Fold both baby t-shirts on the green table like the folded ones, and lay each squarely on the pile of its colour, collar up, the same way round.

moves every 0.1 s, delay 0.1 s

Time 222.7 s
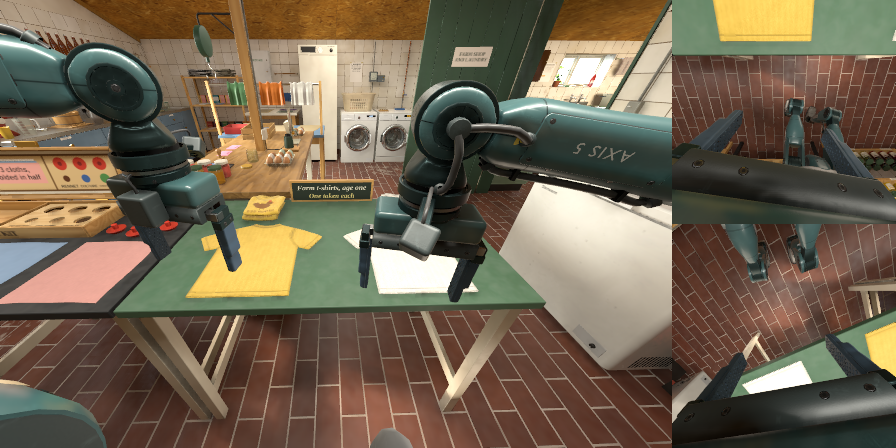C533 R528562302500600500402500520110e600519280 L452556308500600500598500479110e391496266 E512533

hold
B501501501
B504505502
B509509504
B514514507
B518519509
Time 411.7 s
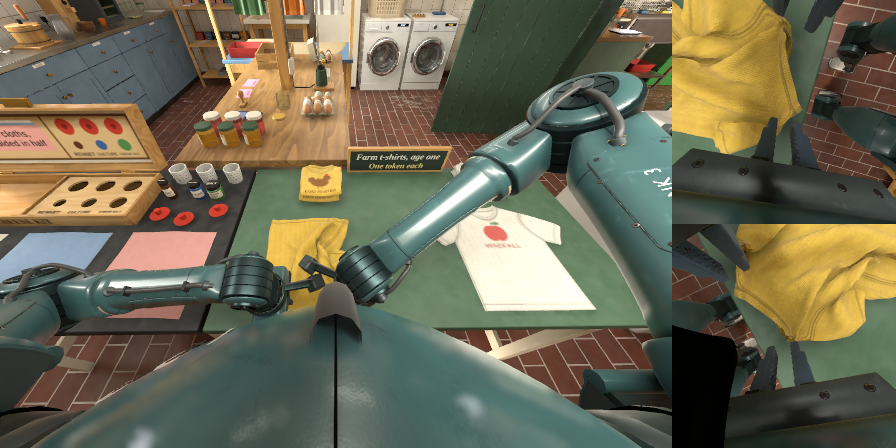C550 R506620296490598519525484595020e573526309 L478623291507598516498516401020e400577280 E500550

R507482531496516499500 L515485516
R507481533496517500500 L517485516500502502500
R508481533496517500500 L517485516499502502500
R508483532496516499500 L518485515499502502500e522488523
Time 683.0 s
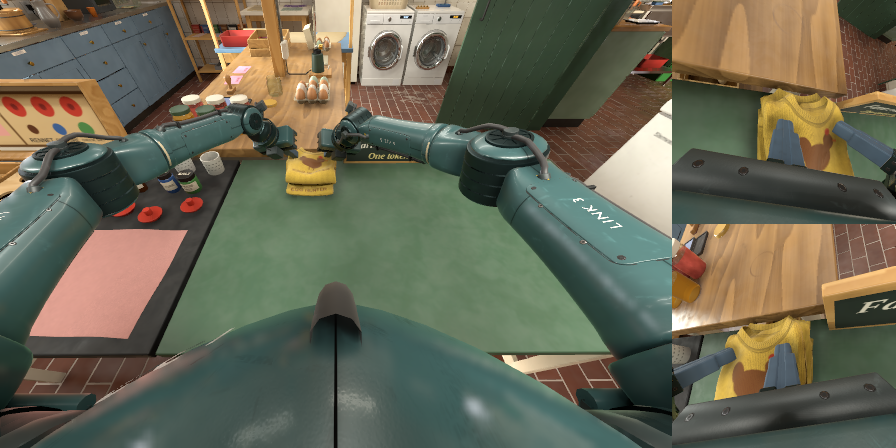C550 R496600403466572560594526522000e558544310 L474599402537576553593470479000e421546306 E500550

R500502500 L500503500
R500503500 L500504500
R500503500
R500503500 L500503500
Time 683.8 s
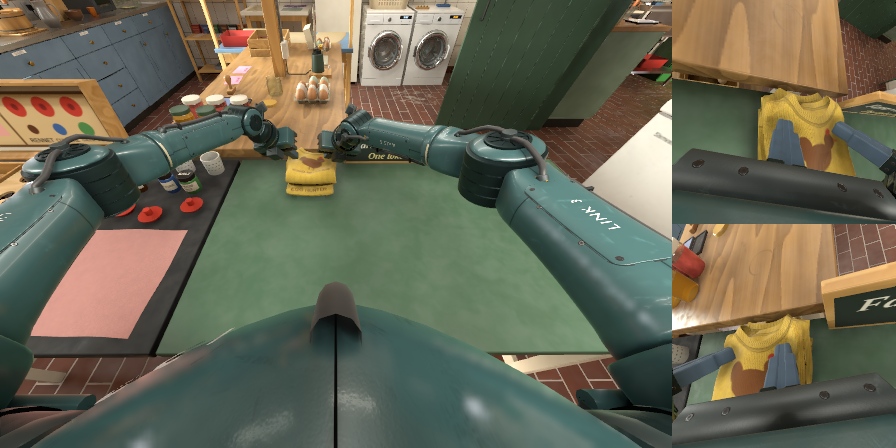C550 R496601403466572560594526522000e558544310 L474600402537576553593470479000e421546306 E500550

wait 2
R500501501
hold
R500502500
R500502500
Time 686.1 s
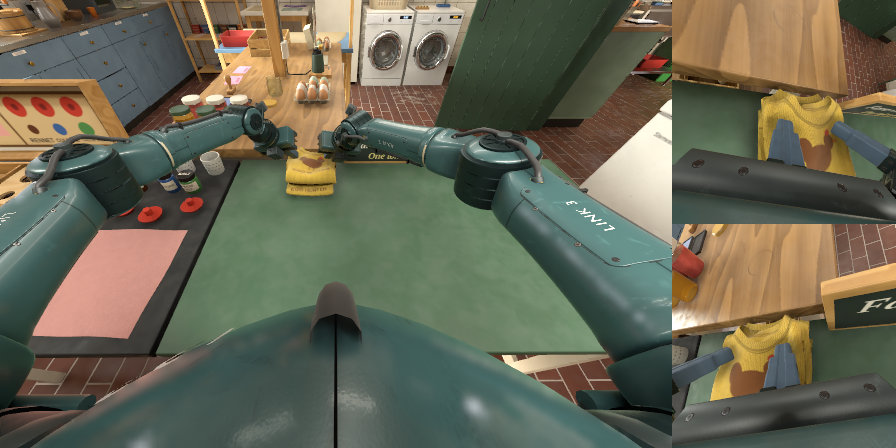C550 R496601404466572560594526522000e556545310 L474600403537576553593470479000e422547306 E500550

R501501504 L501501504
R501501504 L500501504
R500501503 L501501503
hold
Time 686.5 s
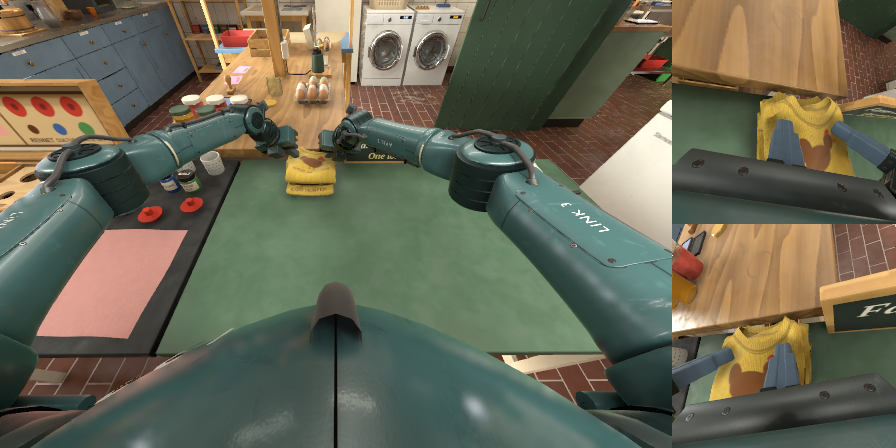C550 R497601405466572560594526522000e554546310 L474600404537576553593470479000e424547307 E500550

hold
R501501501 L500501501
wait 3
R501496501 L500496500
R502492500 L499492499
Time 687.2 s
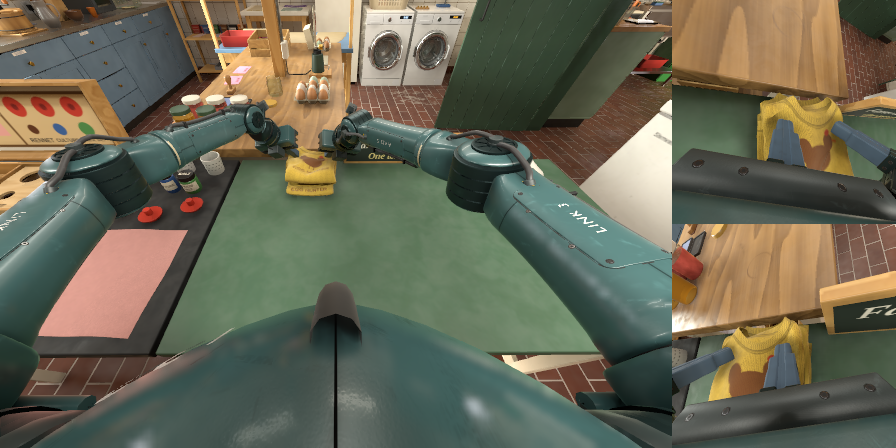C550 R497601405466572560594526522000e555546310 L474599404537577553593470479000e424547307 E500550

R505488497499499502500 L496488497499501498500
R508486494497497504500 L492487495499503496500
R512488492496496506500 L488489492498504495500
R515492491496496506500 L485493490498504494500
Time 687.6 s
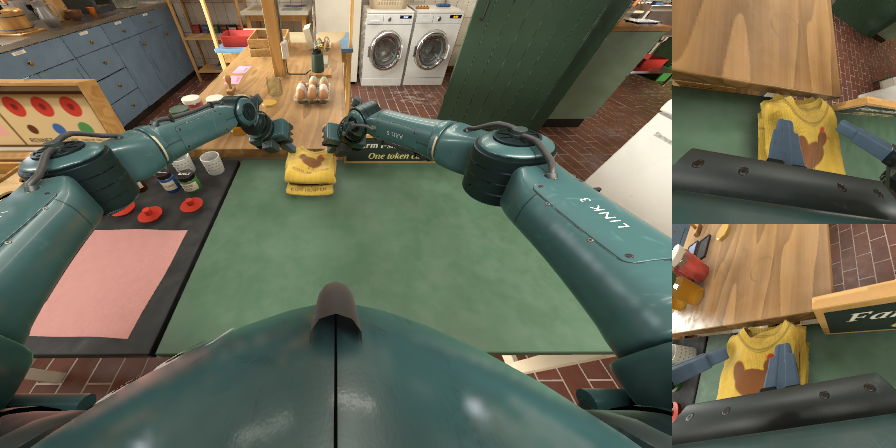C550 R500596403460572556592532524000e563543310 L471594402542576550591465476000e419546305 E500550

R518498491496496506500 L484499490498504494500
R518502492496496506500 L484503491498503495500
R517507492496496505500 L486507492498503495500
R515510492496496505500 L487510492498503495500
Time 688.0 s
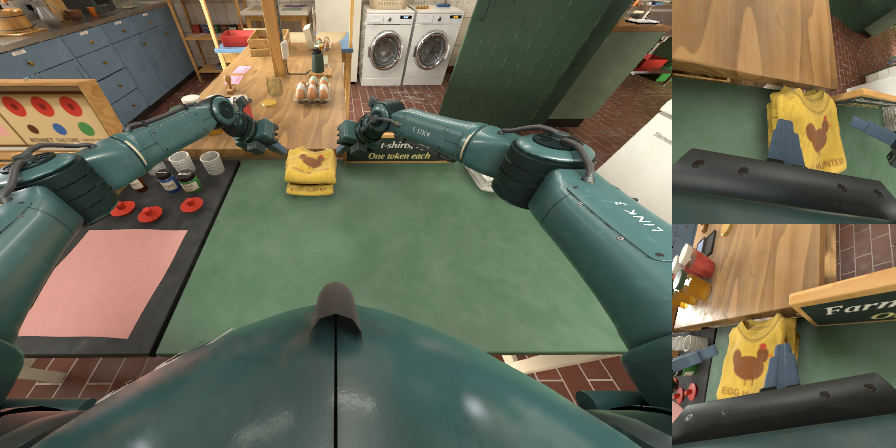C550 R508596400451572550587541527000e573546309 L464595398550573546586458473000e413549302 E500550

R510513493496496505500 L491515493498503496500
R506517494496497504500 L495518494498502496500
R502520496497498503500 L499521495498502497500
R500520497498499502500 L501521497499501498500
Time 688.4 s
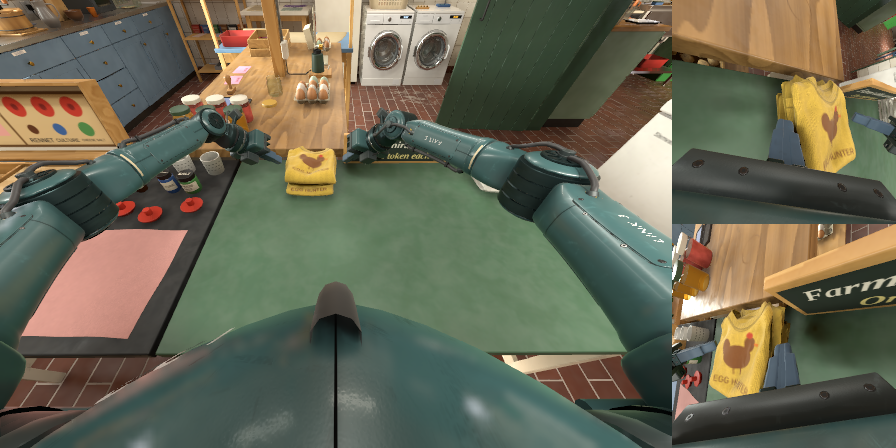C550 R511603397445571543583548528000e576551307 L462602396556572542583452471000e412554301 E500550

R498517498499499502500 L501517498
R498511499 L501512499500501499500
hold
R500501500499500500500 L501502500
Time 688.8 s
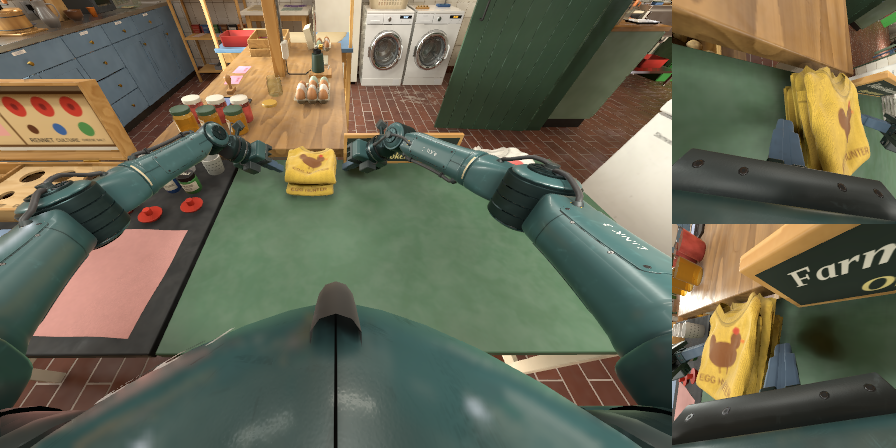C550 R510608396443570542582549529000e574555307 L462608395558571541582450471000e413557300 E500550

L500500500
R500500500500500500500
hold
L500500500
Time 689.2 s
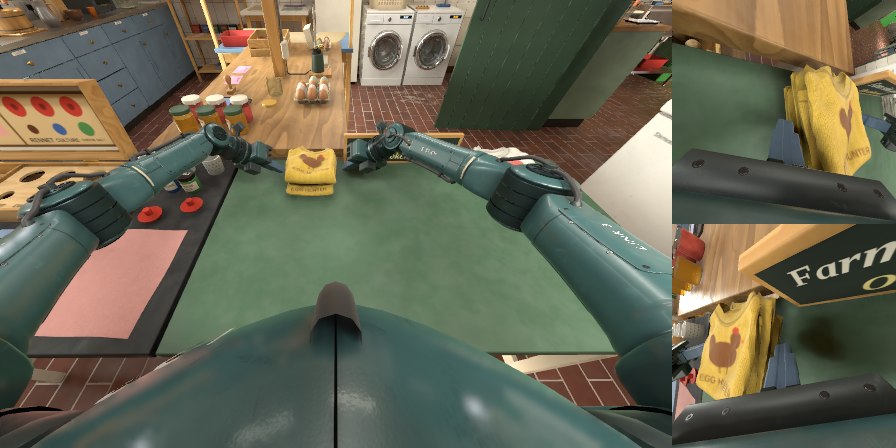C550 R510608396443571542582550528000e574555307 L462608395558571541582451471000e413557300 E500550

R498500501 L502500500
R495500501 L505500500
R493500500 L507500500e501496501
R494500500 L506500500
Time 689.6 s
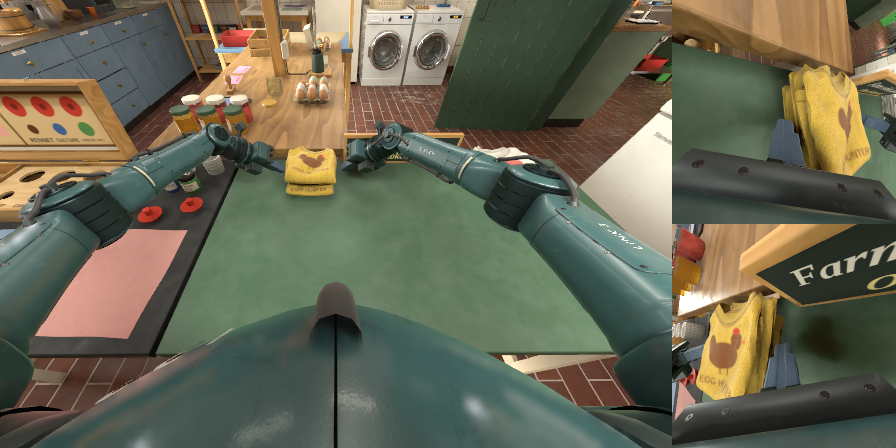C550 R509609396443571542582550528000e573555307 L464608395558571541582451471000e414556301 E500550

R496499500
R498499500 L502500500
R499500500
L502500500
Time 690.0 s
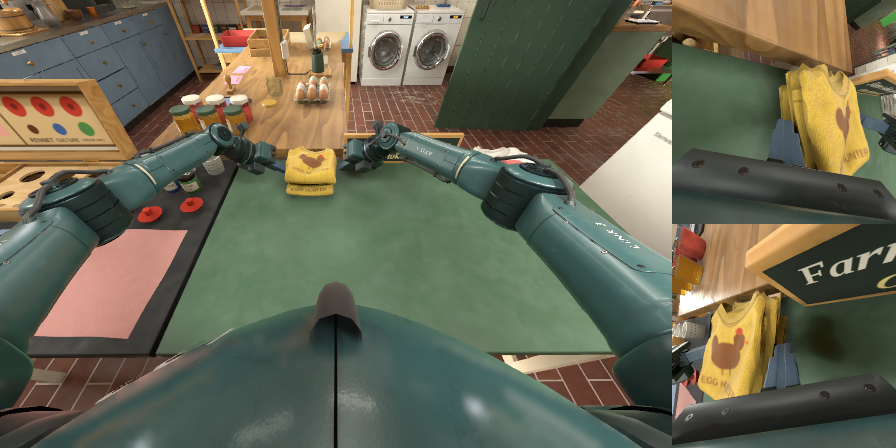C550 R507608396443571542582550528000e572555307 L465608395558571541582451471000e414556301 E500550

R499500500
R499500500 L501500500
R498500500 L501500500
hold
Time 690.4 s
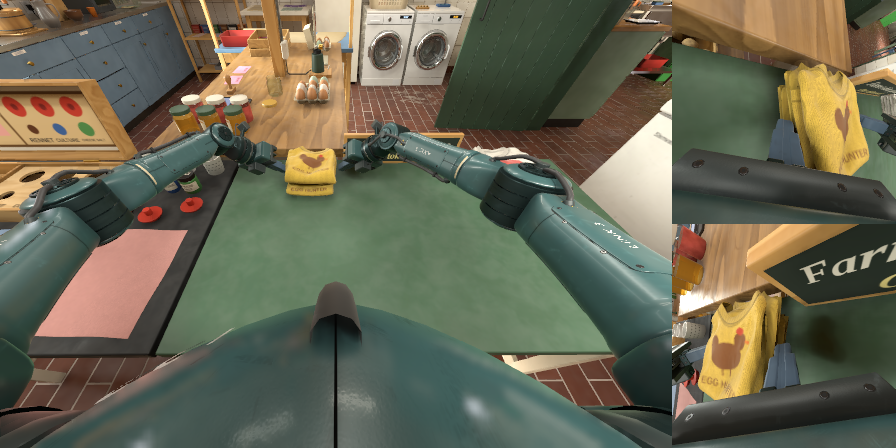C550 R507608396443571542582550528000e571555307 L466608395557571541582451471000e414556301 E500550

R499500500 L502500500
hold
R499500500
L501500500
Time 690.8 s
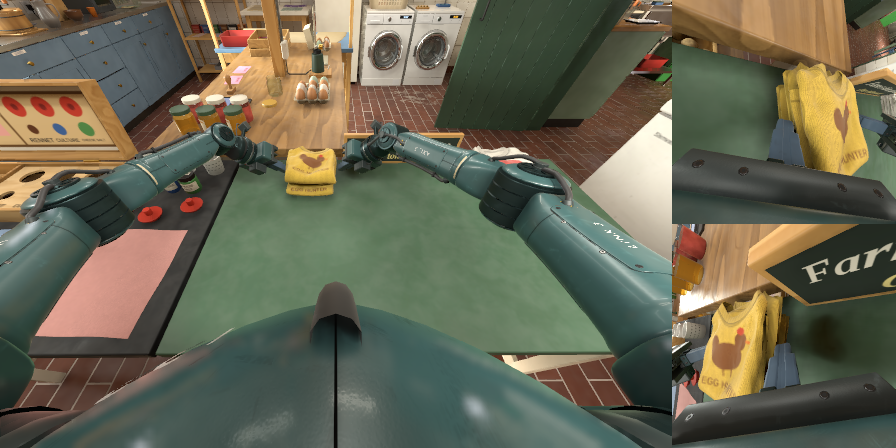C550 R507608396443571542582550528000e571555307 L466608395558571541582451471000e415556301 E500550

R498500500
L502500500
R499500500
R499500500 L502500500
R498500500
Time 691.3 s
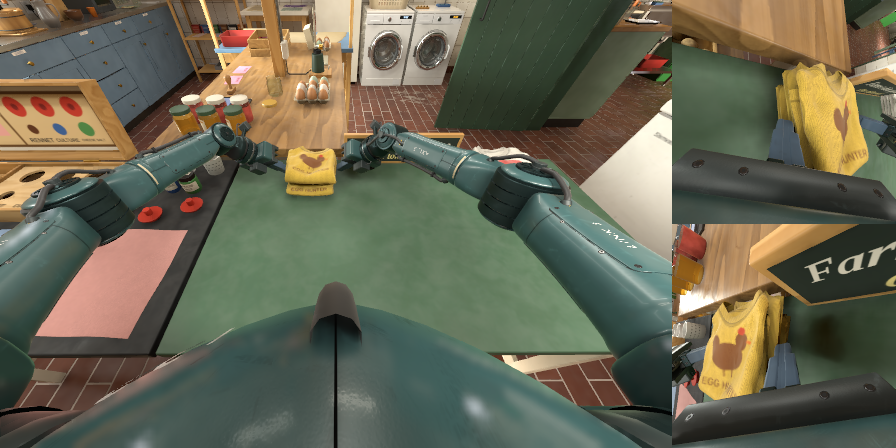C550 R506608396443571542582549528000e571555307 L466608395557571541582451471000e415556301 E500550

L503500500
R497500500
R500500500 L500500500
hold
hold
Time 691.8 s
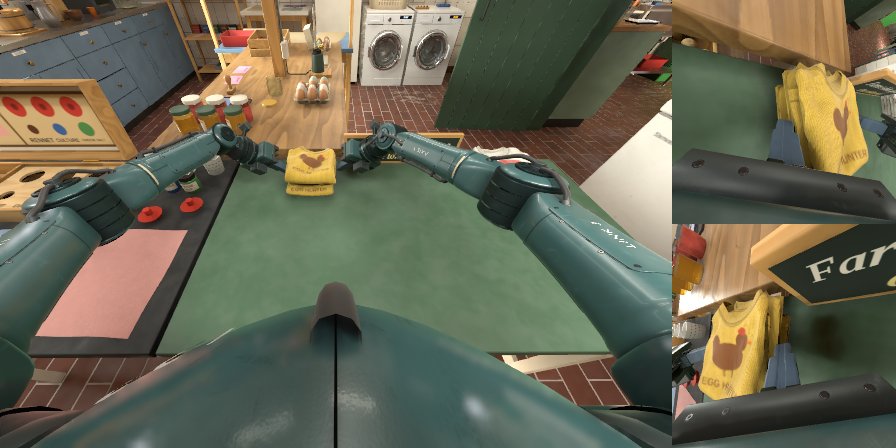C550 R506608396443571542582549528000e570555307 L467608395557571541582451471000e415556301 E500550

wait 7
R499500500 L501500500
hold
hold
R498499499 L501499499
R498499498 L501498498
R499498496 L501498497
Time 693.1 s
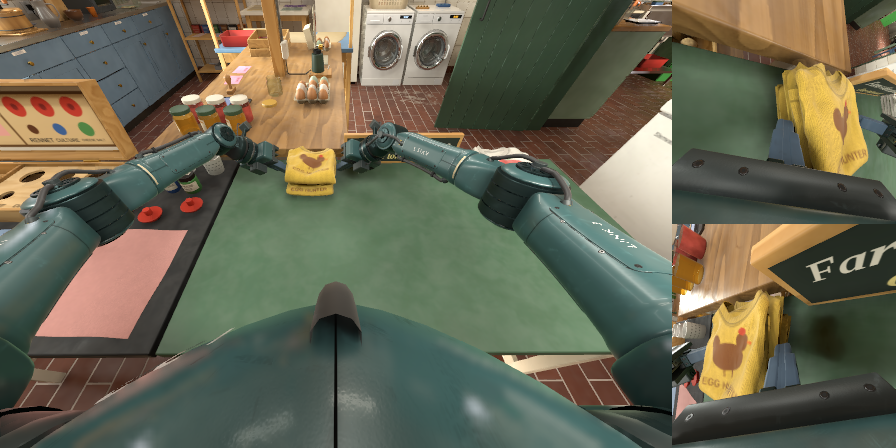C550 R506608396443571542582549528000e571554307 L467607395557571541582451471000e414556301 E500550

R499499495 L501499496
R500499496 L501500496
R499500496 L501500496
R500500496 L501500496
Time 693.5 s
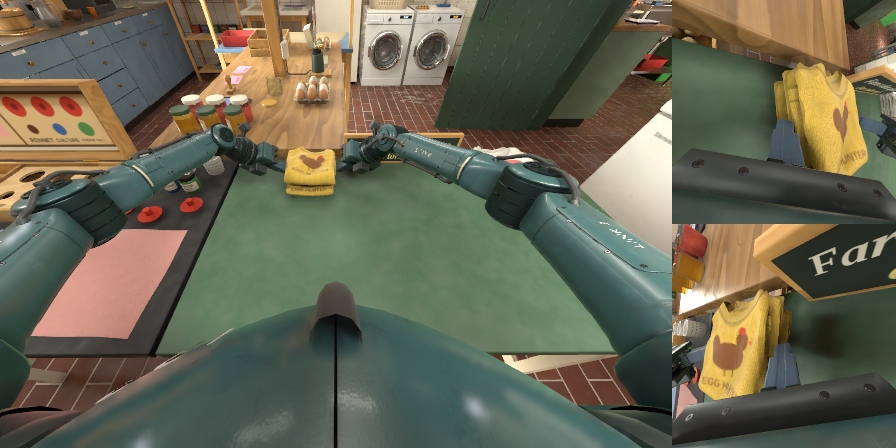C550 R506608394443571542582549528000e574554307 L467607393557571541582451471000e412556300 E500550

R500500495 L501500495
R500500495 L500500495
R499500496 L500500496
R500501497 L500501497
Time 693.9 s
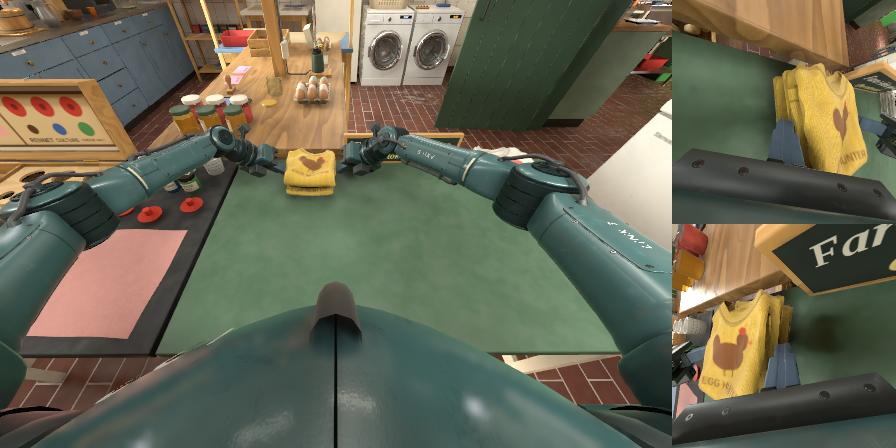C550 R505608392443571542582549528000e576554307 L467607391557571541582451471000e410556299 E500550

R500501499
hold
hold
hold
hold
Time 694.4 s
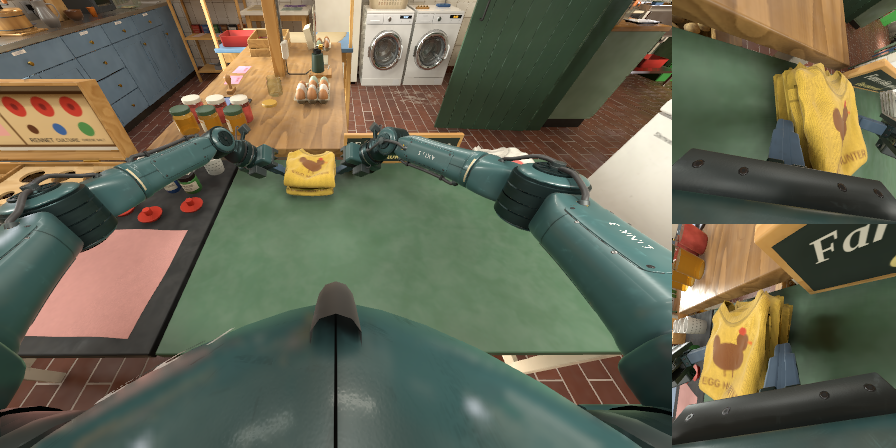C550 R505608392443571542582549528000e576554306 L467607391558571541582451471000e410556299 E500550

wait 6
R505499499 L495499500
R510498498499500500500 L490498498499499500500
R512493496497501498500 L489493495497498502500
R509487492495501496500 L491487492495498504500
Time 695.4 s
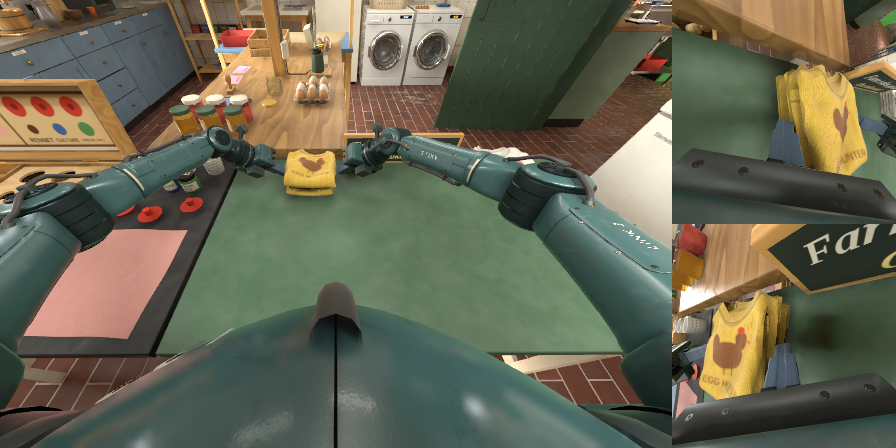C550 R508608391443571541582550528000e579553306 L464607390557572541582450472000e407555298 E500550

R506482489494502495500 L494482490494498504500
R503480487494502495500 L497480489494498504500
R501481487493502495500 L499481487493498505500
R498483486492502495500 L501482487492498506500
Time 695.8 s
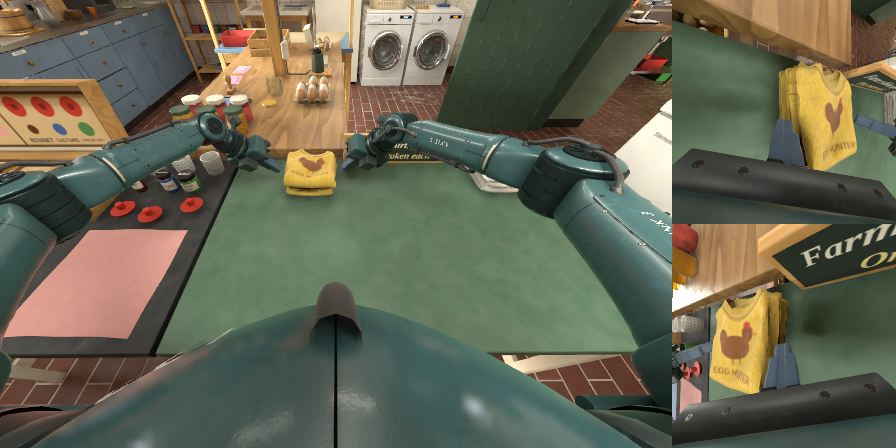C550 R510600387450578537586546521000e582544307 L462599386551578536586454479000e404548297 E500550

R493485485491502494500 L506485487491498506500
R488487485491502493500 L511487487491498506500e506480506
R483490486491502493500 L514489487491498507500e510481508
R482492487491502493500 L515491487491498507500
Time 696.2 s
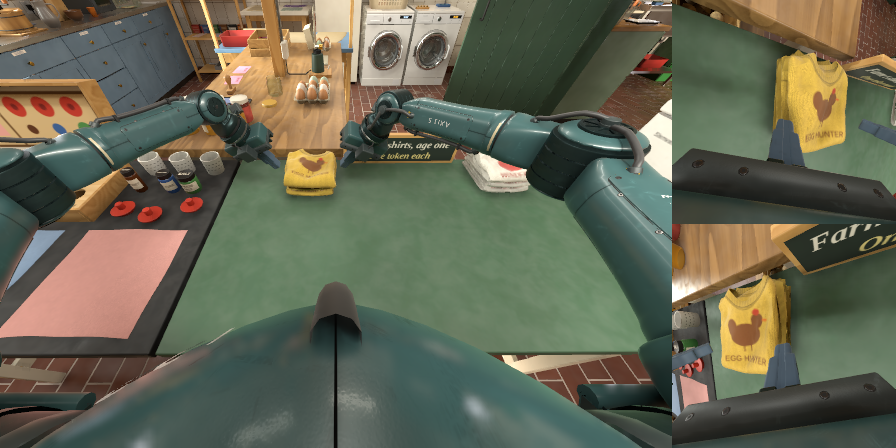C550 R507593381458587528591540513000e577537309 L465593380542587527591460487000e406540300 E500550

R482496489491502493500 L516496488490498507500
R483500490491502493500 L515500489491498507500
R488506493492501494500 L511505492492499506500
R493509496494501496500 L506509495494499504500
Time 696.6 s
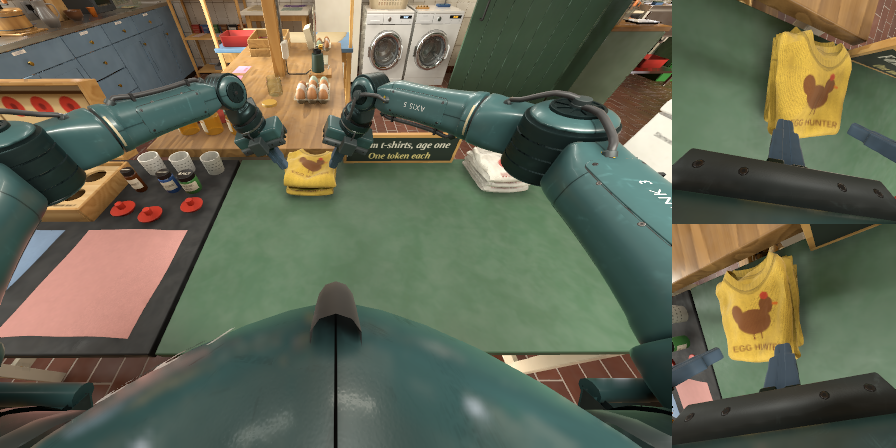C550 R500592376468593517595531505000e565535310 L471592375532593516595469494000e413537304 E500550

R497507499497500498500 L503507498
hold
R500500500
hold
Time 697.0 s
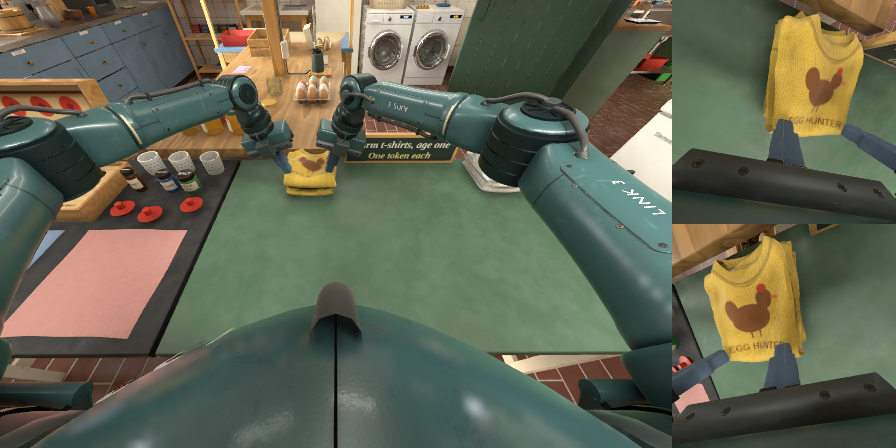C550 R498594376471595513596529504000e563536310 L472594374529595513596471496000e415537304 E500550

hold
R500503500 L500503500
R500505500 L500505500
R500506500 L500506500
R500505500 L500506500
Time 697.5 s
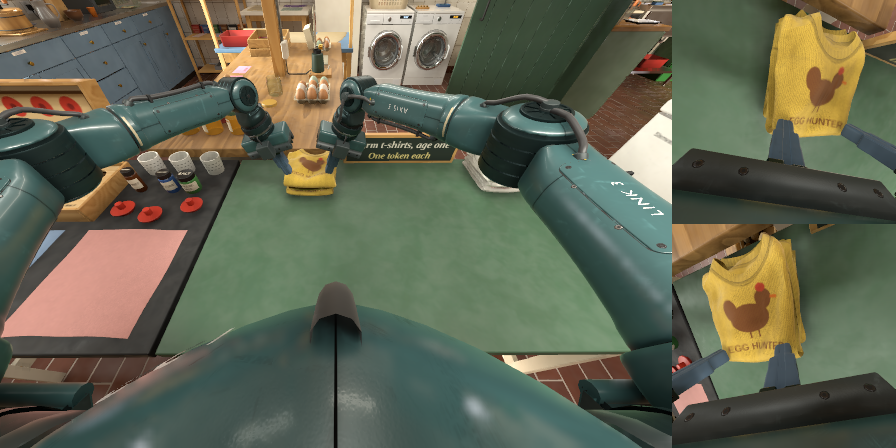C550 R498596376471595513596529504000e563536310 L472595374529595513596471496000e415538304 E500550

R500506500 L500506500
R500506500 L500505500
R500506500 L500505500
R500505500 L500505500
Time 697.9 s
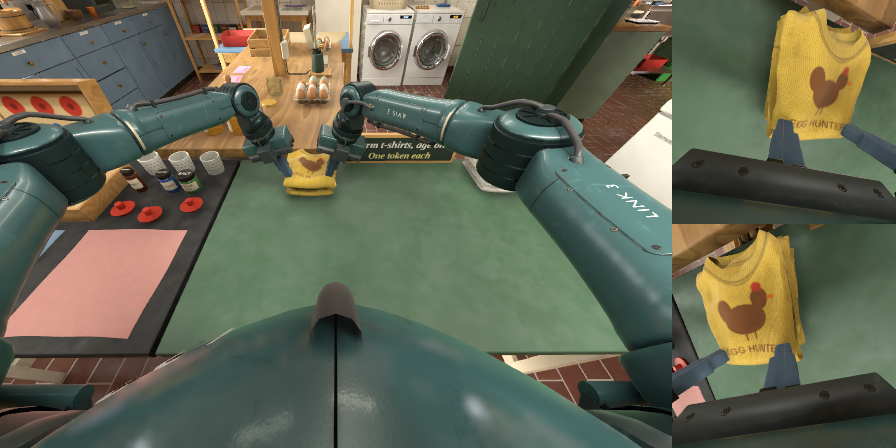C550 R498598375471595513596529504000e562538310 L472597374529595513596471496000e415539304 E500550

R500505500 L500505500
R500504500 L500504500
R500504500 L500503500
R500503500 L500502500
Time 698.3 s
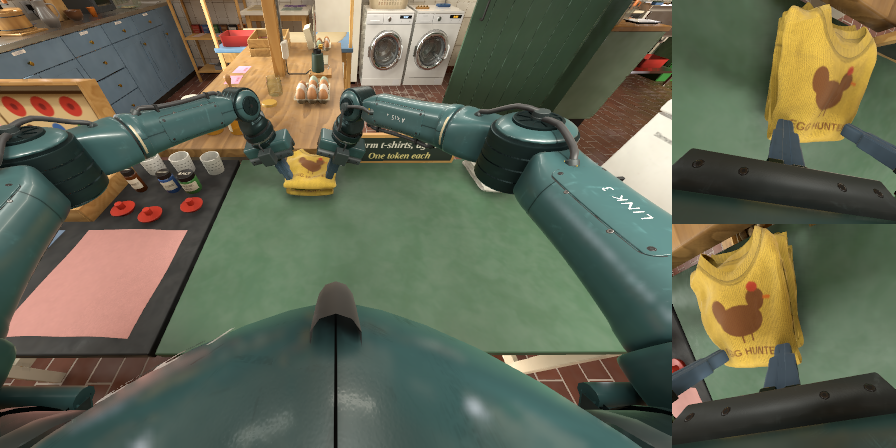C550 R498600375471595513596529504000e562539310 L472599374529595513596471496000e415540304 E500550

R500503500 L500502501
R500502501 L500502501
R500502501 L500503500
R500502500 L500503500
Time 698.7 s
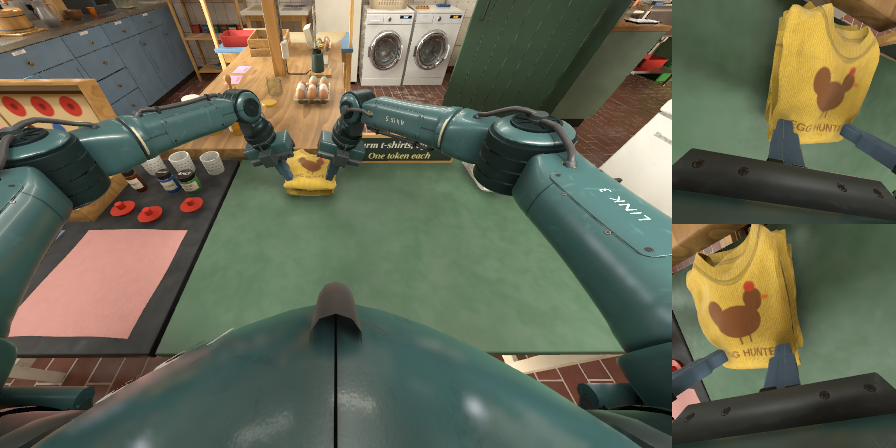C550 R498601376471595513596529504000e562539310 L472600375529595513596471496000e415541304 E500550

R500503500 L500503500
R500503500 L500503500
R500503500 L500503500
R500503500 L500503500
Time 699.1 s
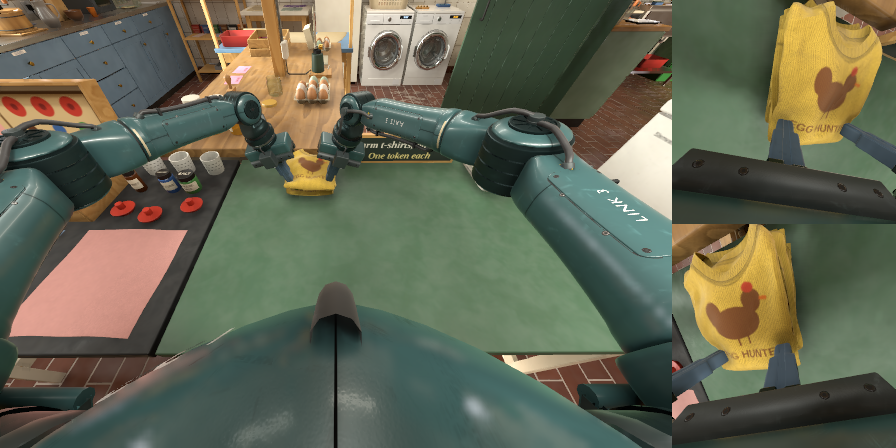C550 R498602376471595513596529504000e562540310 L472601375529595513596471496000e415541304 E500550

R500503500 L500503500
R500503500 L500504500
R500503500
hold
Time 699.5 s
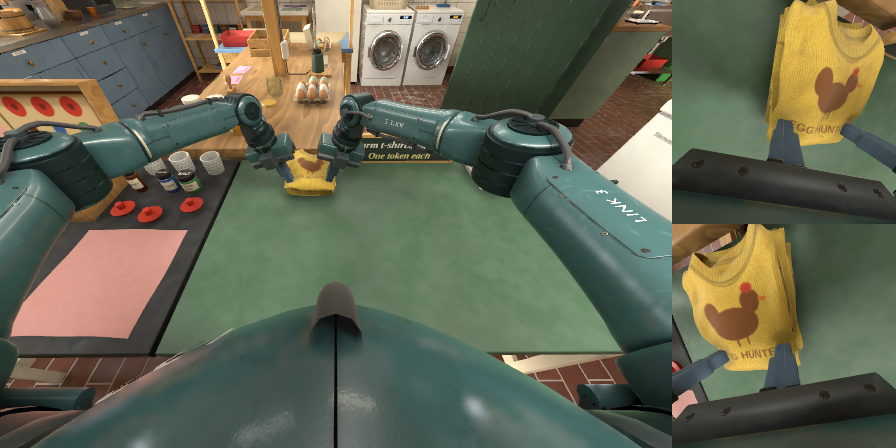C550 R498603376470595513596529504000e562540311 L472602375530595513596471496000e415542305 E500550

R500500500 L500501500
hold
R500501500
hold
hold
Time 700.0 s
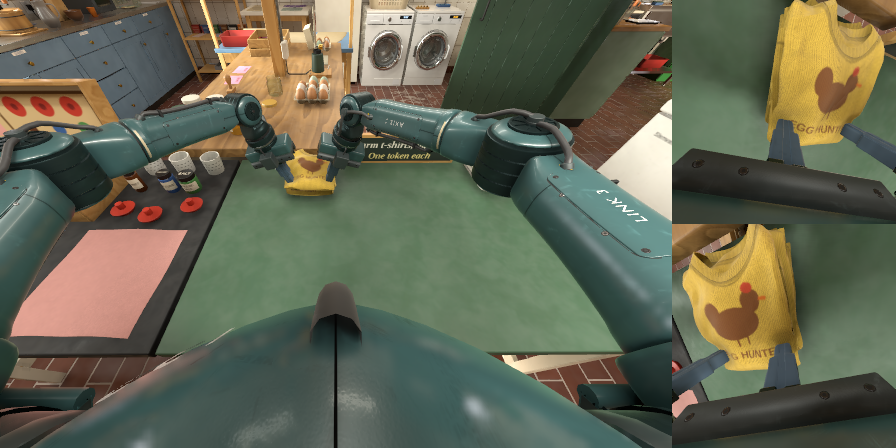C550 R498602376471595513596529504000e562540310 L472602375529595513596471496000e415541304 E500550

hold
R500498500 L499498500
R500494500 L499494500
R500489500 L500490500500501500500
R500486499500501500510 L500486500500501500510
R502485498501501500507 L499485499501500500507
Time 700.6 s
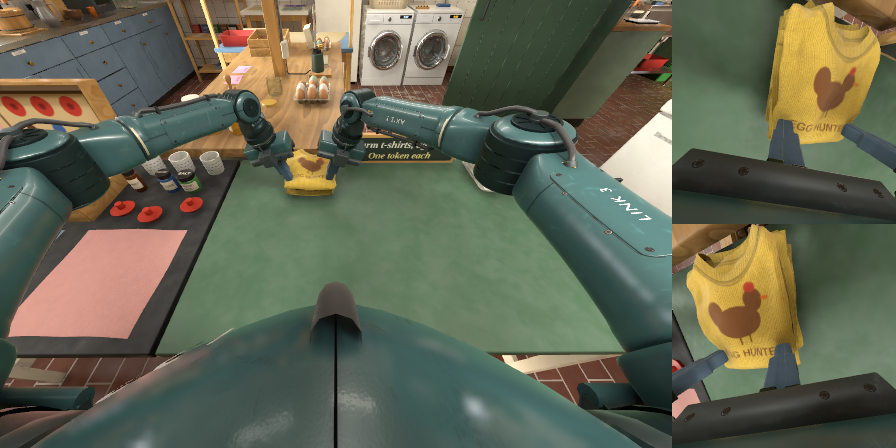C550 R499599375471595513596529504000e563538310 L472599374529595513596471495000e415540304 E500550

R504485497502500500500 L498485497
R506486497 L497487496502500499500
R507487497501500501500 L496487497
R508488496501500501500 L495488497501501499500
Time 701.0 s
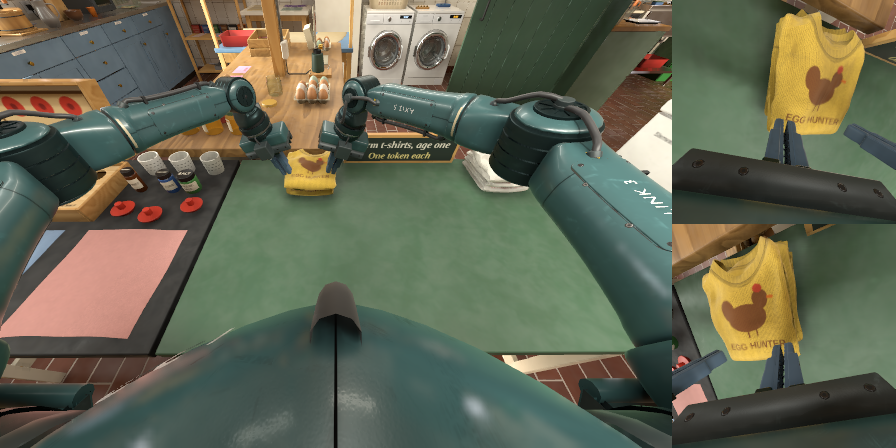C550 R500593374471594515596529504004e568534310 L471593373530594515595470495004e411537303 E500550

R509489496501500501506 L496489496501501499506
R508491496 L496492496
R505494497 L497494497
R503497499 L499496499
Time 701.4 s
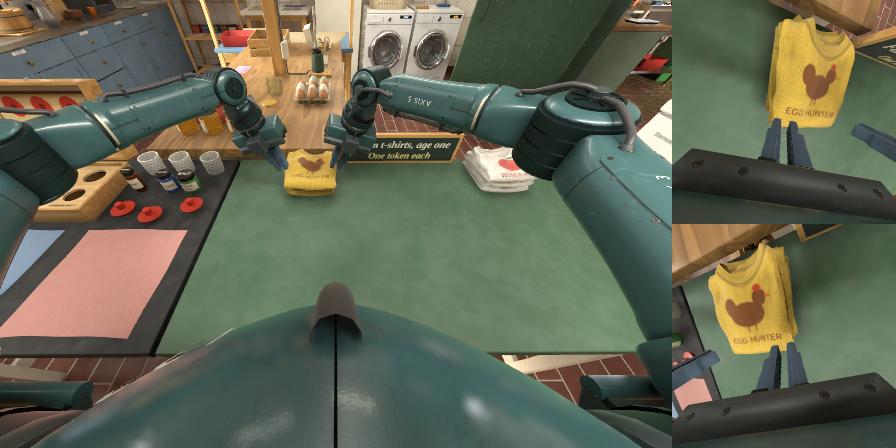C550 R504589373469594517595530504010e573532309 L469588372531594516595470494010e408536301 E500550

R501499500
L500500500
hold
R500500500501499500500 L500500501
R499500505502500500500 L501500506501500500500
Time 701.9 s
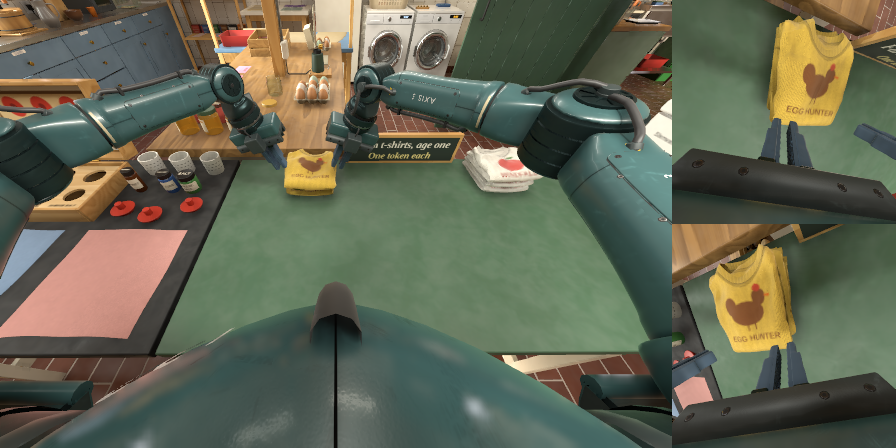C550 R504588373469594516595530504010e574532309 L469588372531594516595470494010e409536301 E500550

R498500512503500500507 L502500511503500500507
R497501519505500499500 L502501518504500501500
R496501524508500499509 L502501524505499501511
R496501527509500499500 L502501526506499501500e517498509
